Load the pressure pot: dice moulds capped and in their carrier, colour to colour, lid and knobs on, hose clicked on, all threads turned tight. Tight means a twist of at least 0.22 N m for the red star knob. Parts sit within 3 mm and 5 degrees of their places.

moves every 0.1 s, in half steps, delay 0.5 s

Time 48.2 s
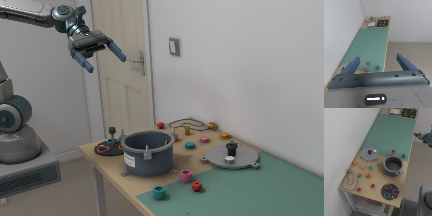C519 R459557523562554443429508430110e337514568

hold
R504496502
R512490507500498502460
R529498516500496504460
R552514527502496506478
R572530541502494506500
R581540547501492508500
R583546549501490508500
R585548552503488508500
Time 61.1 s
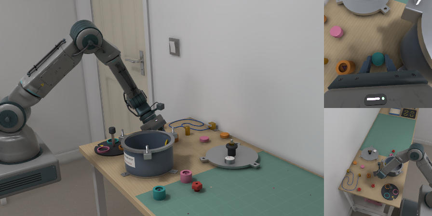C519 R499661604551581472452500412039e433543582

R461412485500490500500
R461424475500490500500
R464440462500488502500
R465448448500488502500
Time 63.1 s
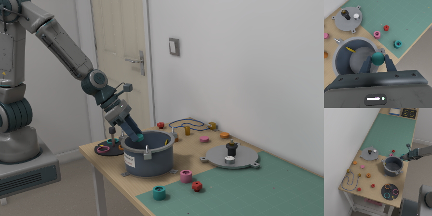C519 R475625544557582490483500401038e382513559

R530568438498486500500
R531568458498490500500
R523556481500492500500
R512538493e537520492
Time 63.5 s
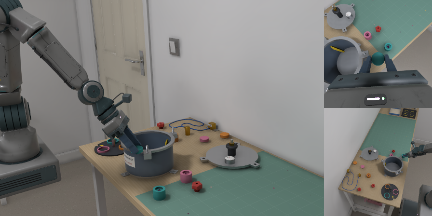C519 R475630527557582495491500400038e382517539

R502518496e520508501
R502506500498500500500e508502505
R500500502e502500502
hold
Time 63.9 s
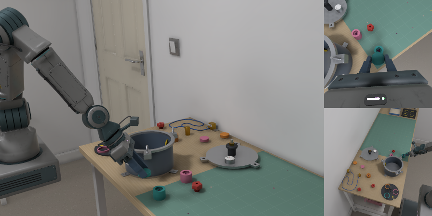C519 R481644515558582500501499400038e391528521

hold
R514504501
R528510502
R538520500500500502500
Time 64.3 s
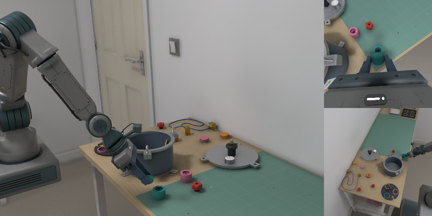C519 R483648515558582501502499400038e396530520

R538524502
R526524502
R514520501
R504516500
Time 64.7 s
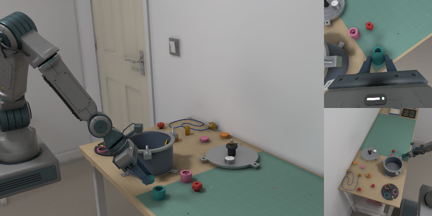C519 R484649515558582501502499400038e396531520

R500512498e515504511
R500506498
hold
R500504500
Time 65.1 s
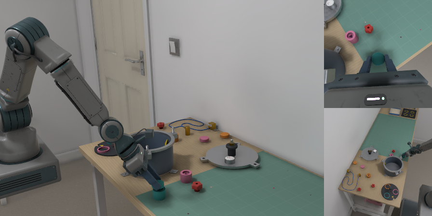C519 R491654515557582501502499400038e404535520

hold
hold
R500500500500500500500
hold
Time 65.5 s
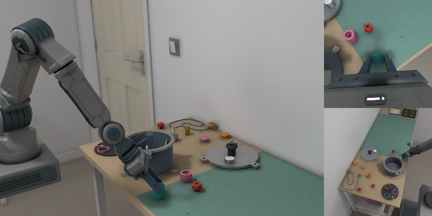C519 R491655515557582501502499400038e407536522

hold
hold
R500500500500500500512
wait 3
R500500500
R500510500
R500522500
R502526500
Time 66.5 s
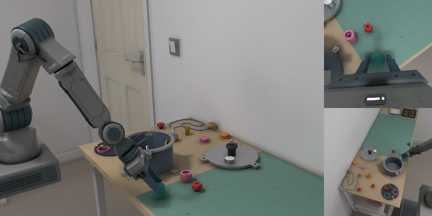C519 R491655515557582501502499400050e407536522

R502520500
R500512500
hold
hold
R500500500500500500486
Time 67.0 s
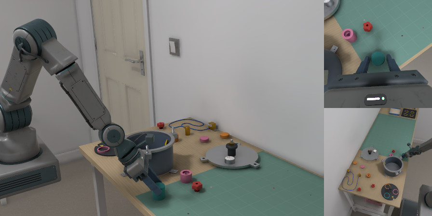C519 R491658515557582501502499400050e410537523

R500500500
hold
hold
hold
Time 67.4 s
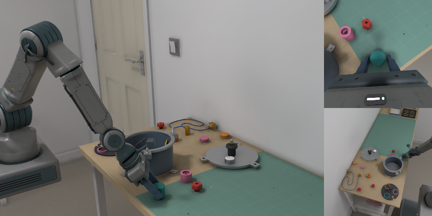C519 R491661515557582501503499400050e413538524

R500490500500500502496
R500476500
R504454502500502500500
R509436509500504498500
R517418519500506498500
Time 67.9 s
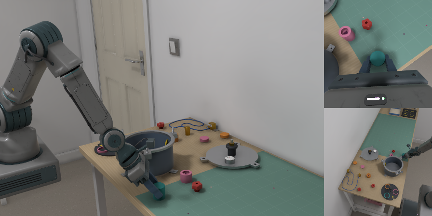C519 R492660515557582501503499400039e413538524

R524406532500510500500
R519406549500514500500
R507416571500514500500
R492432588500512500500
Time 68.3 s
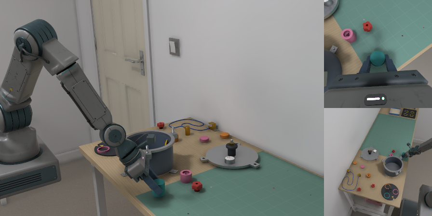C519 R492656515557582500502499400039e408536523

R482446597500512500500
R471462600502512500500
R465472604500510500500
R459480604500508500500
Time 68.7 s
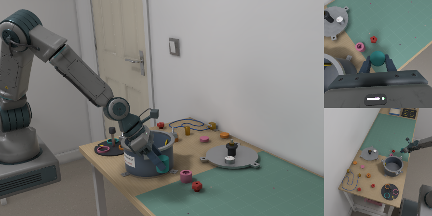C519 R496637521557582496494499400039e399528527

R457486605500508500500
R455490603500508502500
R455494603500508502500
R451498601500508500500
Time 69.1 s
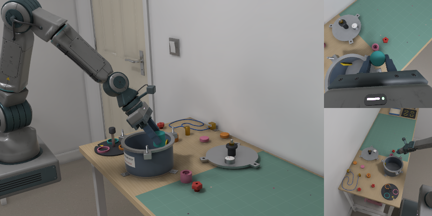C519 R493625541557582491485499401039e394518547

R451500601502508500500
R449504603502508500500
R447506601500508500500
R446510599500508500500
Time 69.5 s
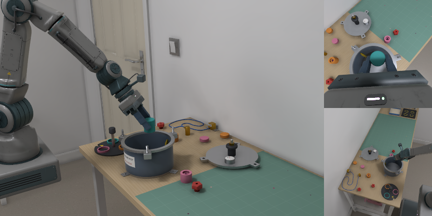C519 R484621563556582487479499402039e387514564

R444514599500508502500
R444520597500510502500
R442524594502510500500
R438532588502510500500
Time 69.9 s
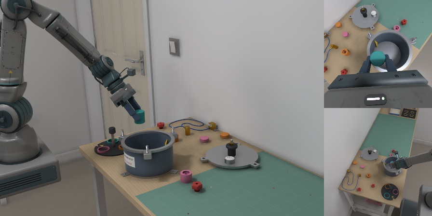C519 R474621585556581484473500404039e382513571

R435542582500510500500e553522544
R433556570500512500500
R434568558500512502500
R441576540500512502500
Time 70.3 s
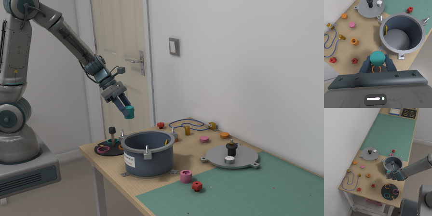C519 R462624606555581480467499406039e385513576

R453578521500512500500
R472566506
R488546499502504500500
R496524498
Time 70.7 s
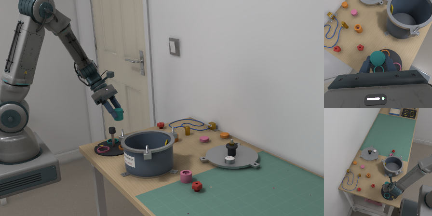C519 R449633624553581477459500409039e395518586

hold
R500500500
hold
hold
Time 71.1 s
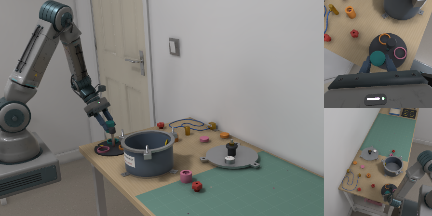C519 R439648630551581473453500412039e406527599

hold
R508514495
R514526493e528520508
R512530495
R506524496
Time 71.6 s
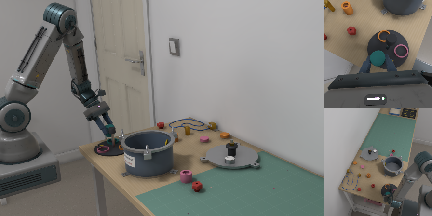C519 R439651630551582473452501412039e408528601

R500520498
R500516500
hold
hold
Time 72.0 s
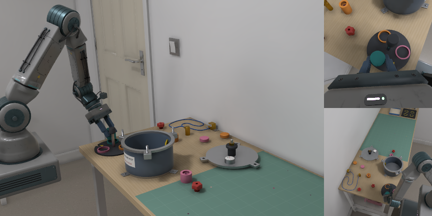C519 R441655629551582473452501412039e411530601

R500500500500500500500
hold
hold
hold
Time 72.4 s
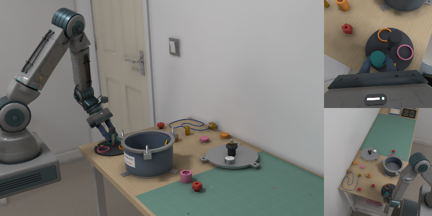C519 R441659629551581473452501412039e414533604

R500500500500500500515
hold
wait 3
R498488502
R494474504
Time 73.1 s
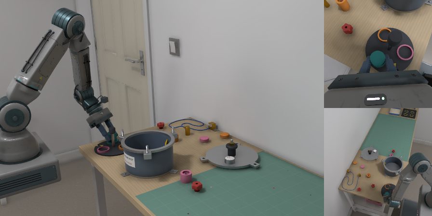C519 R441659629551581473452501412045e414533604

R494464506
R498462506500498502500
R510468505500496502500
R522476503500496500500
R534482502500496498500
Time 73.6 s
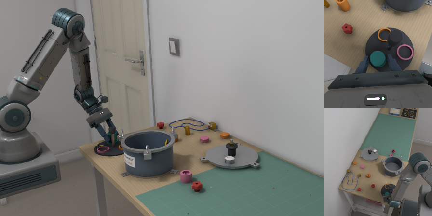C519 R441658629551581473452500412054e413533604

R544486503500494500504
R556490502500492500500
R568492500500490500500
R584494501500488498500
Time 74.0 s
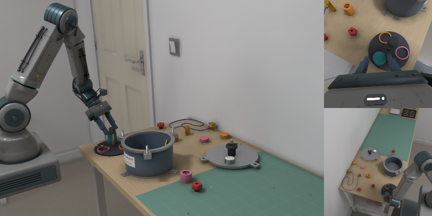C519 R441650630551582473453500412054e408528599

R600494500502486498500
R608496499502484498500e538518476
R610496499500486498500e542522477
R610498501500486498500
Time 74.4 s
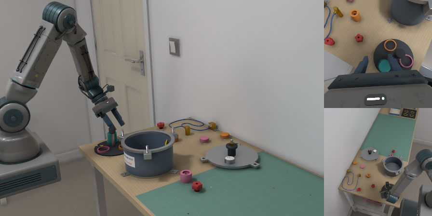C519 R450647631552582475457500410058e409527596

R610498501500486498500
R608498501500486496500
R608498501500488496500
R608500501500488496500
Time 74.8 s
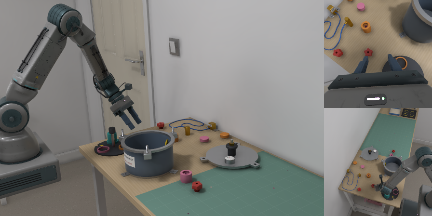C519 R470646630555581481466501406058e415530592

R610500501500488498500
R608498501500486498500
R608498501500486496500
R608500501500488496500
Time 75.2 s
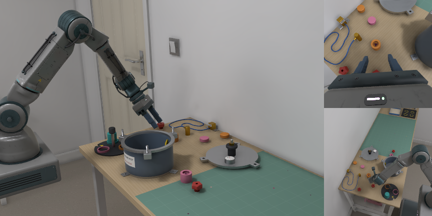C519 R493646630558580486476500403058e424536588

R610500503500488496500
R610502503500486496500
R608504503500486494500
R600510504500488494500
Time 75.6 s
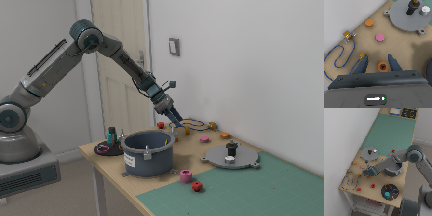C519 R517645630560580490485500401058e434545586

R588516504500490496500
R560520502500492496500
R534524500
R512516503
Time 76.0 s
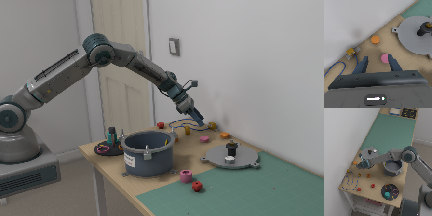C519 R540645629562578495494499400058e444558583

hold
R500500502
hold
hold
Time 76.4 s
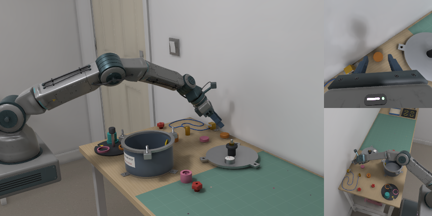C519 R559649629564577500501498400058e451575584

R504512500
R510526501
R510540503
R506542502500498500500
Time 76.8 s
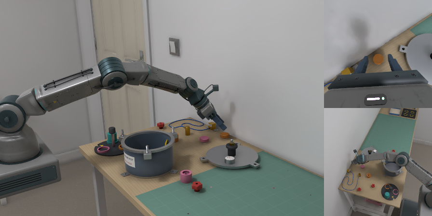C519 R560651630565576500502499400058e452578585

R504534500
R502522500
R500512500
hold
